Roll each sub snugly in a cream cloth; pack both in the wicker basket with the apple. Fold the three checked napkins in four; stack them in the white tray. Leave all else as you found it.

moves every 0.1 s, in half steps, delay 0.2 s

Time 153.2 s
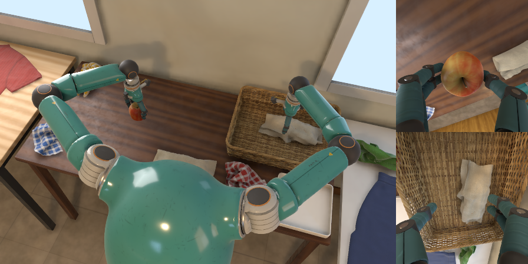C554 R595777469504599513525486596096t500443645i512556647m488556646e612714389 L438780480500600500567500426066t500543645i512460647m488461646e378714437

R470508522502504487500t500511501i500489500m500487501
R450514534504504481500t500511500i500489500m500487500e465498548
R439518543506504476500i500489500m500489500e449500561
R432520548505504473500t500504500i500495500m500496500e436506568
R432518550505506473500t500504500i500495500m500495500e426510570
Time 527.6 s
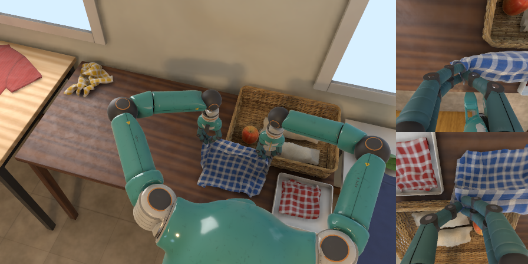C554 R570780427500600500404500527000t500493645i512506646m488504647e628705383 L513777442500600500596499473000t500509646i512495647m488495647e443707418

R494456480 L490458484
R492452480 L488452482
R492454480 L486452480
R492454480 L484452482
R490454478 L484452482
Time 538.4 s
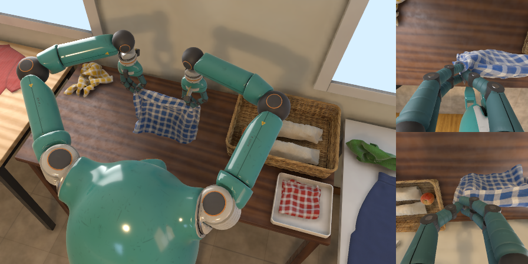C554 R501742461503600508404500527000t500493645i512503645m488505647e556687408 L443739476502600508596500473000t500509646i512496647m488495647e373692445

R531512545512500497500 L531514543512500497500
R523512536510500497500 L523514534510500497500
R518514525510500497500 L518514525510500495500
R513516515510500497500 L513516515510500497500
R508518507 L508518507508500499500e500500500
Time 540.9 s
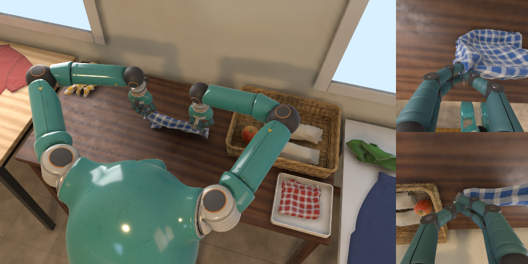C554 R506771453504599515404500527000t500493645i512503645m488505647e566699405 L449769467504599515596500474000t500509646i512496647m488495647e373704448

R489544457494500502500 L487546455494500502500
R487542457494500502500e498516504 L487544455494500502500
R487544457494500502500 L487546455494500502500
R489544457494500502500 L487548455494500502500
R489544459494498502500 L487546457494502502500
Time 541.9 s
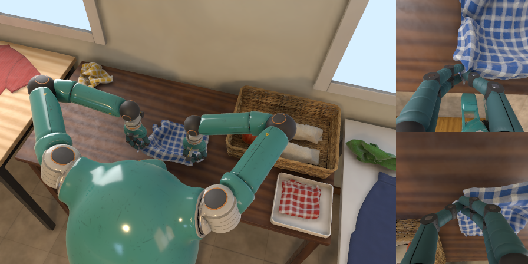C554 R500794431502600505404500527000t500493645i512503645m488505647e566712407 L443792444502600505596500473000t500509646i512496647m488495647e370716448

R492528469 L492532469
R492528471 L492532469498500500500
R492528473498500500500 L492530471
R492526473e494514504 L492528473498500500500e502516500
R492522475498500502500 L492526475
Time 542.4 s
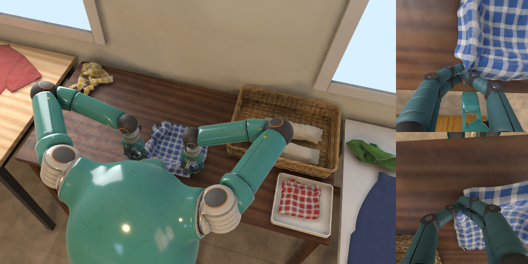C554 R498804422500600502404500527000t500493645i512503645m488505647e566718408 L440803434501600502596500473000t500509646i512496647m488495647e370723448

R494520477498500502500 L494524475498500502500
R495516482 L495520482
R497510488498500500500 L497514490498500500500
R498506494 L496506494
L498502498
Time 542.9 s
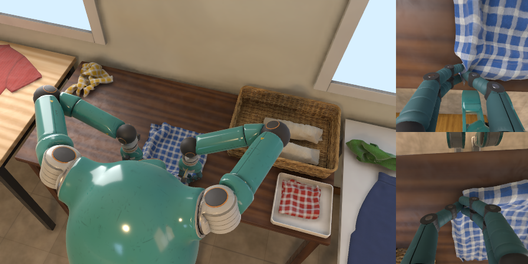C554 R496809416500600500404500527000t500493645i512503645m488505647e565723408 L438809428500600500596500473000t500509646i512496647m488495647e371728448

hold
hold
hold
E492512
E476537
E457566
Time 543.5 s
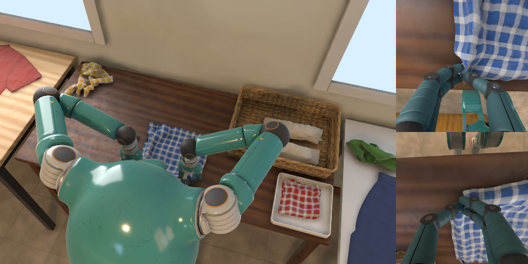C554 R496810415500600500404500527000t500493645i512503645m488505647e564723408 L438810427500600500596500473000t500509646i512496647m488495647e370728447

E446583
E449578
E465553
hold
hold
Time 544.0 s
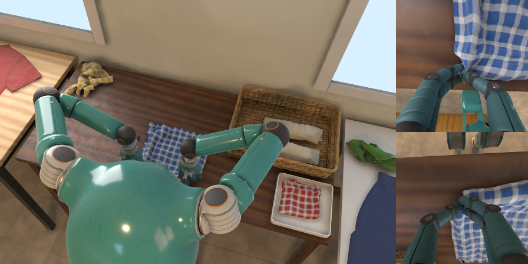C554 R496810415500600500404500527000t500493645i512503645m488505647e564723408 L438810427500600500596500473000t500509646i512496647m488495647e370728447

hold
hold
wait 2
R501492508 L501492508
R505484515502500500500 L505482515
R506474523 L506472523502500500500
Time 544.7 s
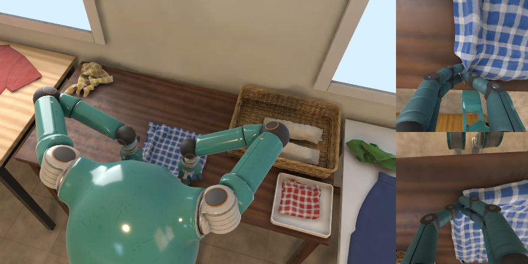C554 R496810415500600500404500527000t500493645i512503645m488505647e564723408 L438810427500600500596500473000t500509646i512496647m488495647e370728447

R507470527502500500500 L507464527
R508464531 L508458533504500499500
R510462533502500500500 L509458535
R511462535504500499500 L511458535504500499500
R510460533 L511458535
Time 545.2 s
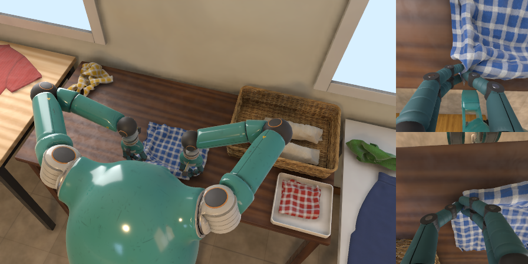C554 R497803421500600501404500527000t500493645i512503645m488505647e566718408 L440802433501600501596500473000t500509646i512496647m488495647e370722448

R508458533504500497500 L511456535504500499500
R511458535504500497500 L509454537
R511458537504500499500 L509452539504500499500e502464500
R511456539504500499500 L512452541506500499500
R511454539506500497500 L511452539
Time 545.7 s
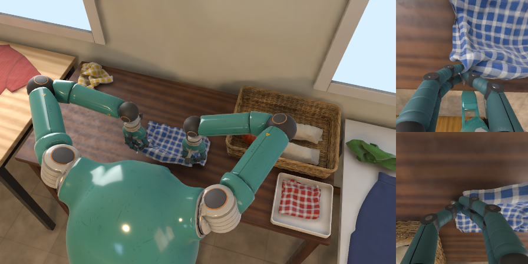C554 R500792430501600504404500527000t500493645i512503645m488505647e567710406 L442791443501600504596500473000t500509646i512496647m488495647e370715448

R509452537506500497500e497466496 L511450537504500499500
R509452535504500499500e499466494 L509448537506500499500
R508450531504500499500 L509446535
R509448529504500499500 L508444531504500499500
R507444529504500499500 L507444529504500499500
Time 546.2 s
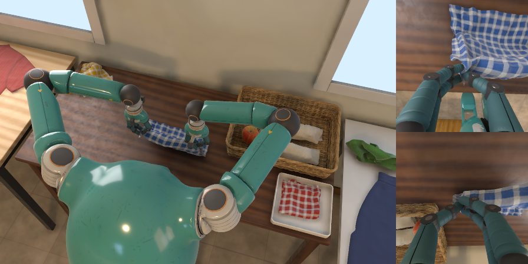C554 R502779440502600508404500527000t500493645i512503645m488505647e567702405 L445777453502600509596500473000t500509646i512496647m488495647e370706448

R507440527504500497500 L507440529504500499500
R505438526504500497500 L507440527
R504440522 L504440524504500499500
R503442518502500500500 L503442518
R501446508502500500500 L500444508
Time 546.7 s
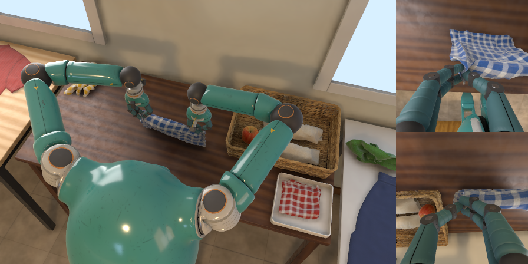C554 R504764447503599512404500527000t500493645i512503645m488505647e566695403 L447761461503599512596500473000t500509646i512496647m488495647e371700447

R498448498e496468491 L498448498e499470492
R493452487 L494452489
R490454481 L490454481
R489464476498500500500 L490464478498500500500
R489476474 L489476476
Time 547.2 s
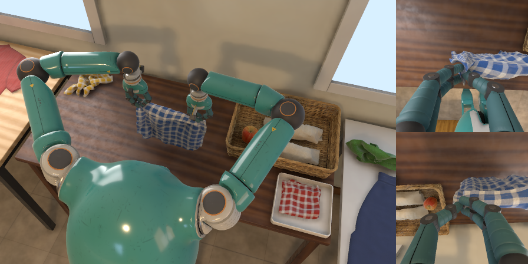C554 R504749448503599513404500527000t500493645i512503645m488505647e566687401 L447747463504599513596500473000t500509646i512496647m488495647e371693445

R489488474496500501500 L487490474496500503500
R487496472 L489496474
R488500470498500500500 L489500472496500501500
R488500468496500501500 L486500468
R486502466 L485502464496500501500
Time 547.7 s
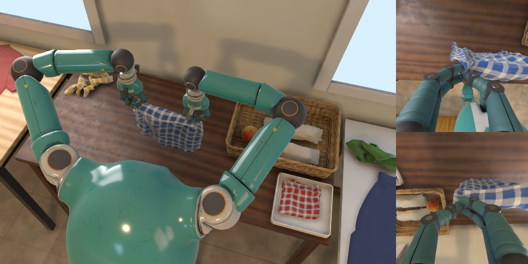C554 R501744442503599511404500526000t500493645i512503645m488505647e565684400 L444741457503599511596500473000t500509646i512496647m488495647e369690443

R486504466 L487504464
R489502472498500500500 L489504472
R492502479 L492502479498500500500
R496502489e499492496 L496500489
R499500496
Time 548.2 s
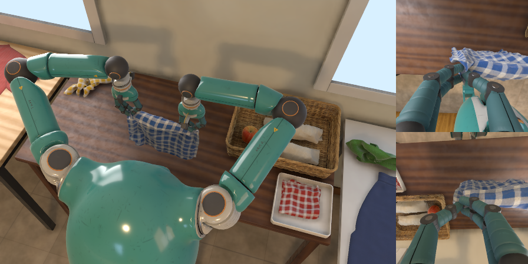C554 R498744432503600509404500527000t500493645i512503645m488505647e565683399 L440742447503600509596500473000t500509646i512496647m488495647e365689440

hold
L500502500
hold
hold
E500499
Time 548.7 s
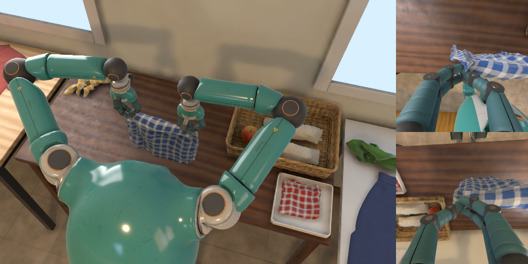C554 R497744431503600509404500527000t500493645i512503645m488505647e565682399 L440742446502600508596500473000t500509646i512496647m488495647e364689440

E500486
E500462
E500438
E500430
E500445
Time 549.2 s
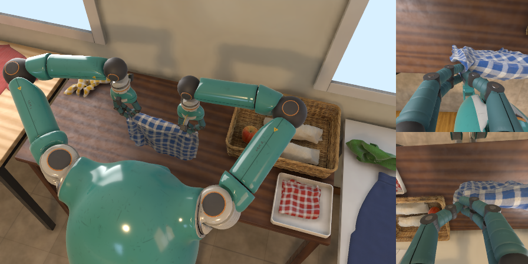C554 R497744431503600509404500527000t500493645i512503645m488505647e565682399 L440742445502600508596500473000t500509646i512496647m488495647e364689440

hold
hold
hold
hold
hold
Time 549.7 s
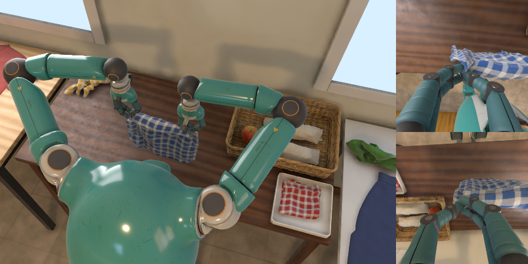C554 R497744431503600509404500527000t500493645i512503645m488505647e565682399 L440742446502600508596500473000t500509646i512496647m488495647e364689440

hold
hold
hold
hold
hold
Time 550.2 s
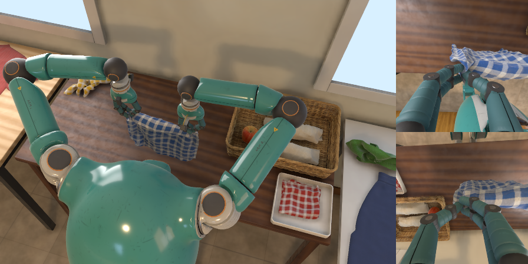C554 R497744431503600509404500527000t500493645i512503645m488505647e565682399 L440742446502600508596500473000t500509646i512496647m488495647e364689440

hold
hold
hold
hold
hold
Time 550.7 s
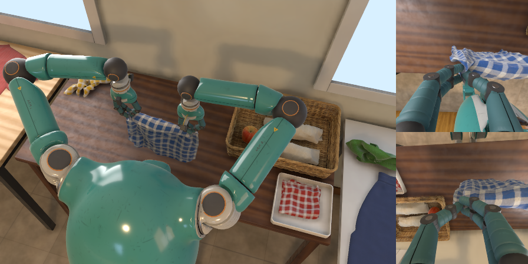C554 R497744431503600509404500527000t500493645i512503645m488505647e565682399 L440742446502600508596500473000t500509646i512496647m488495647e364689440

hold
hold
hold
hold
R497506496 L497506496
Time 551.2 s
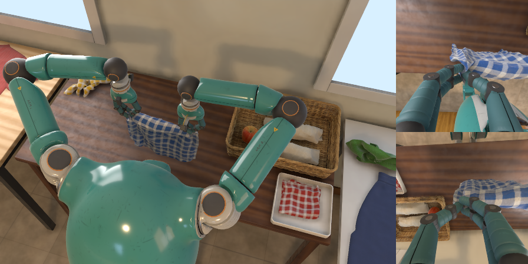C554 R497744431503600509404500527000t500493645i512503645m488505647e565682399 L440742446502600508596500473000t500509646i512496647m488495647e364689440

R497512493 L497512493
R496520491 L494520491
R497524493 L495524493
R497526494 L497524494
R498524498 L500524500
R501524506 L503524507
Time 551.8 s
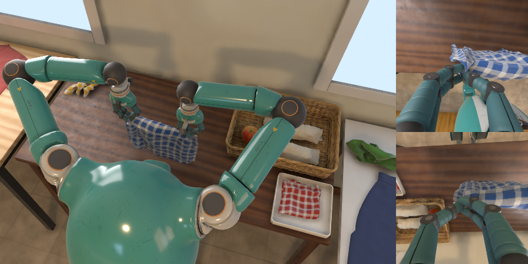C554 R496748429503600508404500527000t500493645i512503645m488505647e565684400 L439746444502600508596500473000t500509646i512496647m488495647e363691440

R507524513 L507524513e505506505
R510522521 L510522521
R513518526 L513520526
R516518534502500500500 L514520534502500500500
R518516541504500499500 L518514541506500499500
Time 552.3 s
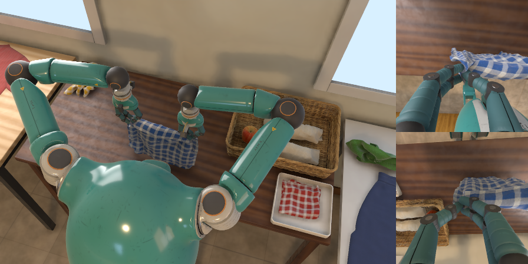C554 R497754432503600509404500527000t500493645i512503645m488505647e565687401 L440752446502600508596500473000t500509646i512496647m488495647e365693441

R521514547506500499500 L523512545506500499500
R524514550506500499500 L523514549506500497500
R524516550506500499500 L522516551
R521520547 L521520549506500499500
R519524545506500499500e497512507 L519526545506500499500
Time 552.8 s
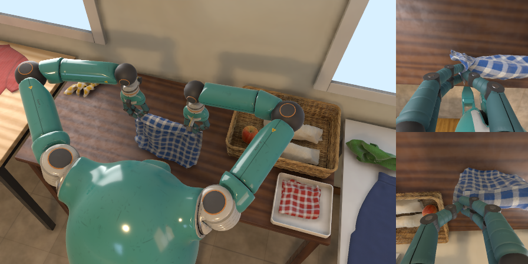C554 R502758441503599511404500527000t500493645i512503645m488505647e566691402 L445756456503599511596500473000t500509646i512496647m488495647e369697445

R516532544506500499500e496514509 L518532541506500499500
R516538540506500499500 L516536540506500499500
R515542538506500499500 L516540540506500497500e516514509
R513540538 L514542540e516516509
R511542539504500499500 L513540538506500499500
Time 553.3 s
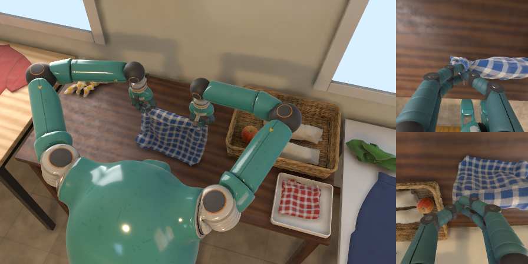C554 R507766455504599516404500527000t500493645i512503645m488505647e566696404 L450764470504599516596500473000t500509646i512496647m488495647e375702449

R511542537506500497500 L513540536506500499500
R513540536507500497500 L513538536506500499500
R511538535 L511540535506500497500
R510538533506500499500 L510538533506500497500
R507530525 L507532525
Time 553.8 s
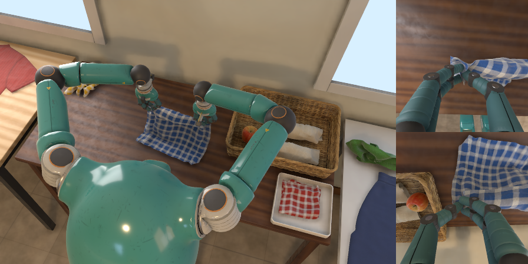C554 R511777465506598520404500527000t500493645i512503645m488505647e564703408 L454775480505598520596500473000t500509646i512496647m488495647e379707451

R505522517504498499500 L505522517504500499500
R504512509 L504510509
hold
hold
hold
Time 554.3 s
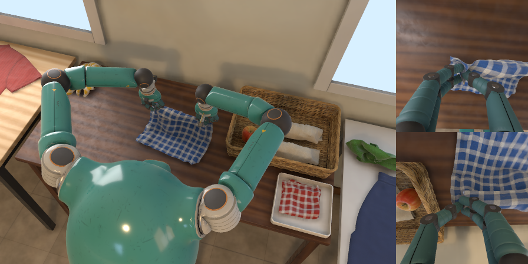C554 R513785472506597523404500526000t500493645i512503645m488505647e562708410 L456782486507597523596500473000t500509646i512496647m488495647e382712452

E500501
E500514
E500536
E500557
E500559
E500542
hold
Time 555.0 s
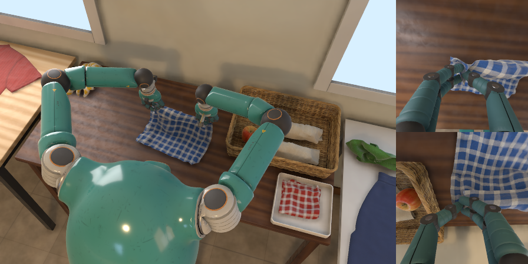C554 R513785472506597523404500526000t500493645i512503645m488505647e562708410 L456782486507597523596500473000t500509646i512496647m488495647e382712452

hold
hold
hold
hold
hold
R499502506500502500500 L502504512500502500500
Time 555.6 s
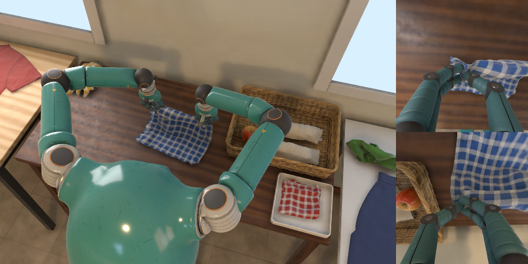C554 R513785472506597523404500526000t500493645i512503645m488505647e562708410 L456782486507597523596500473000t500509646i512496647m488495647e382712452

R500504512500504502500 L505506526502504500500
R499510518502506502500 L507510539502506502500
R500514520504508501500 L508512545502506502500
R499516518504508501500e487506508 L506516542504508501500
R499518514502508502500 L505520536504508501500
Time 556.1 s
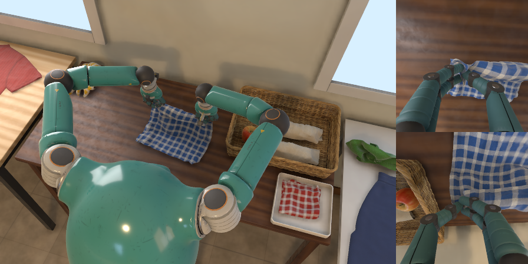C554 R513786474506597524404499530000t500493645i512503645m488505647e561709410 L457783493507597524595501470000t500509646i512496647m488495647e384713453

R498518511502508502500 L502520524504508501500
R497524505502506502500 L501522514502508502500
R496524503500506502500 L499526506
R496526499496504501500 L498530502496502501500
R495528495494502501500 L496532499493502503500
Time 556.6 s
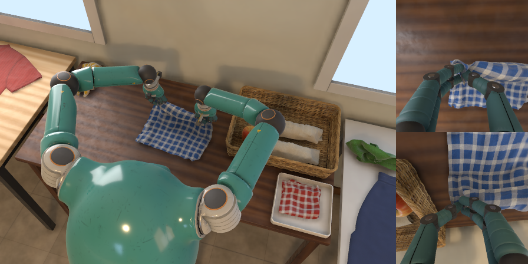C554 R512791478507596526407497536000t500493645i512503645m488505647e559712412 L458789500507596526593503463000t500509646i512496647m488495647e387716454

R495528493491502504500 L493530495491502504500
R491526485487502505500 L489528486487502505500
R487522476483502505500 L485526474483502505500
R484520468481502506500 L484524466481502506500
R484518466479502506500 L480522461479502506500
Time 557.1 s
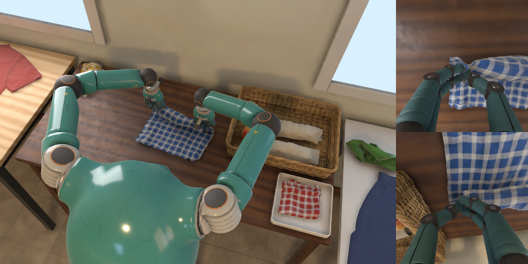C554 R510798475505598517408498539000t500493645i512503645m488505647e557717413 L456797497505598517592502462000t500509646i512496647m488495647e389721454

R484516466479500506500 L482520461479502506500
R484514466479500506500 L483518464479500506500
R486512468479500506500 L483516464477500506500
R486512468477500506500e487510507 L484514466477500506500
R486510470477500506500 L486514466477500506500
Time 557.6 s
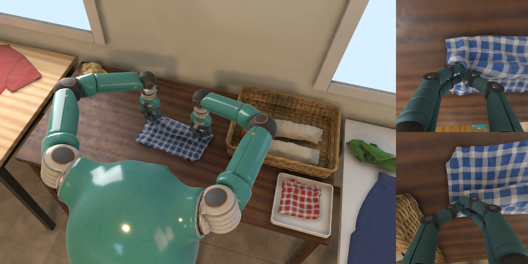C554 R506803466499600500408500540000t500493645i512503645m488505647e555722414 L451802488500600500592500460000t500509646i512496647m488495647e389724454

R487508472476500504500 L486512468479500506500
R489508472480500504500 L487508472481500506500
R489506474483500505500 L487506474483500505500
R490504478485500505500 L489506476483500505500
R490504479484500503500 L490506478485500505500
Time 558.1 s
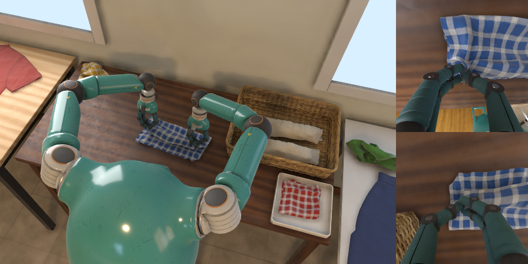C554 R502805457494597478408503539000t500493645i512503645m488505647e551725416 L447805478494597478592497461000t500509646i512496647m488495647e390727454

R493504483486500503500 L493504483489500504500
R496502489490500502500 L494504489491500504500
R499500494
R500500498
L500498500
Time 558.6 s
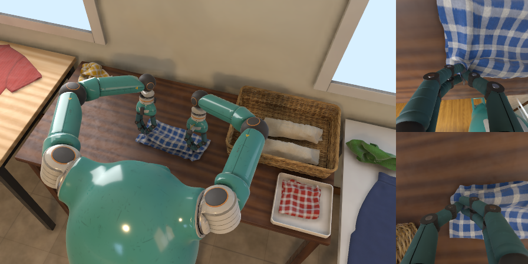C554 R500806453491594467408505539000t500493645i512503645m488505647e550728416 L445807473491594467592495461000t500509646i512496647m488495647e391729453

hold
R500502500 L500500500
R502506498504500499500 L500506500504500497500
R504514497508500499500 L502510498507500497500
R506520497512500498500 L504516497512500498500
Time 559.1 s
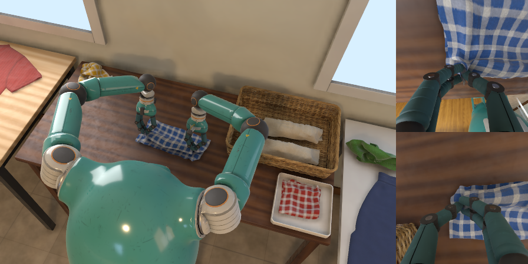C554 R500806452491594467408505539000t500493645i512503645m488505647e549728416 L445806473491594467592495461000t500509646i512496647m488495647e391729453

R503524495514500497500 L506520497516500497500
R501522496519500494500 L501522496519500494500
R498518498523500494500 L497522496523500492500
R496516499527500493500e513484495 L496522499525500491500e468492494
R496516499527500493500 L496522499525500493500
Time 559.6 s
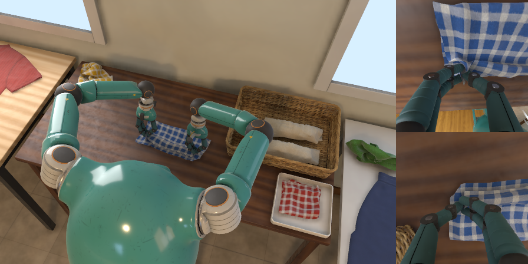C554 R501812452495598480408503539000t500493645i512503645m488505647e553729414 L445811473494598480592497460000t500509646i512496647m488495647e387730453

R496512499522500496500 L498516498521500494500
R496510499514500497500 L496512499515500495500
R498506500508500499500 L498506500509500496500
hold
hold
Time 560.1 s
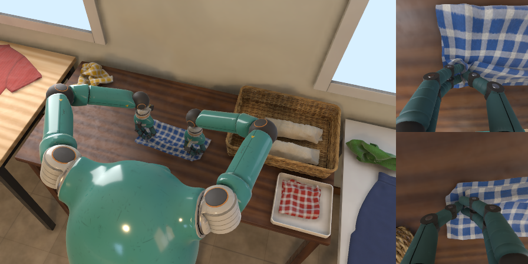C554 R500815452500600499408500540000t500493645i512503645m488505647e556727413 L445816473500600499592500460000t500509646i512496647m488495647e380729451

hold
R500502500 L500502500
hold
R500502500 L500502500
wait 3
R500502500 L500502500
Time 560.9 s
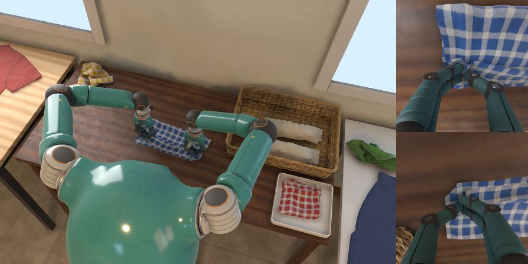C554 R500816452500600500408500540000t500493645i512503645m488505647e556727413 L445816473500600500592500460000t500509646i512496647m488495647e380729451

hold
R500502500 L500502500
L500502500
hold
hold
R500502500
R500504500
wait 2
Rm500494498
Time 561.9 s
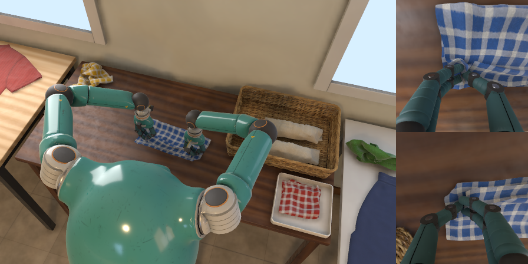C554 R500816452500600500408500540000t500493645i512503645m488505647e556727413 L445817473500600500592500460000t500509646i512496647m488495647e380729451

R500504500
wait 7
R500498498 L500496500
R499494496 L497494496
R497492493t500505498 L497492493
R496492489 L495492487
R495496487 L493496485
R496500489 L494502489
